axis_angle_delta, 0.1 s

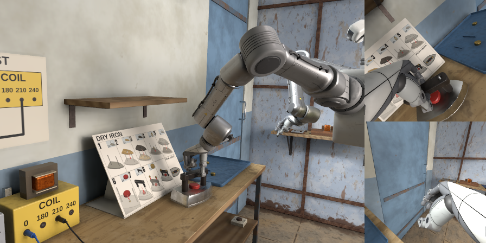R 501 -147 200, 60 12 -79, 53 -80 28, 32, tips 15 27 134, 26 75 135, 7 75 136, -11 43 71. L 460 522 96, 5 0 -100, -99 -12 -5, 11, tips 17 -31 122, 18 -69 123, 7 -48 68, -11 -47 60. Base. Camera -299 1240 448, 75 -64 -13, -65 -76 3

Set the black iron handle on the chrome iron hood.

right position: 0.0 0.0 0.0; gripper: 3.2; thumb: 0.0 0.0 0.0; index: 0.0 0.0 0.0; ring: 0.0 0.0 0.0
left position: 0.0 0.0 0.0; rotation: -0.08 0.13 -0.99 0.3; gripper: 0.0; thumb: 0.0 -0.5 -0.2; index: 0.1 0.5 -0.1; middle: 0.0 0.1 0.0; ring: 0.0 0.1 0.0
base: 0.0 0.0 0.0
